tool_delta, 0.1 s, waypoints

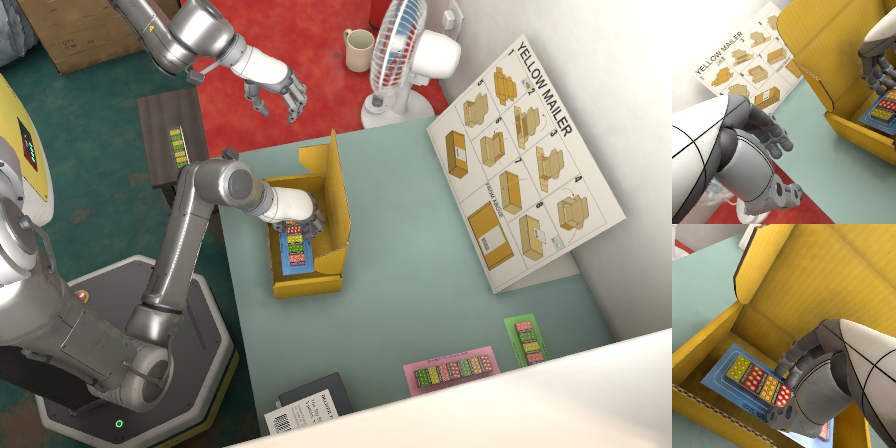R -44 987 507, 1 100 -1, 99 -1 14, 34, tips 14 24 134, 25 77 136, 7 71 135, -11 71 131. L -84 902 720, 14 99 -3, -97 14 19, 40, tips 14 -23 134, 25 -79 135, 7 -79 135, -11 -79 131. Base. Camera 1823, 3 89 46, 100 -4 0

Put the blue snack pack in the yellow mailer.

R499503528500501500485t500516497i499491498m499495498r500499500 L500500500t500501500i500500500m500499500r500499500 B500500500
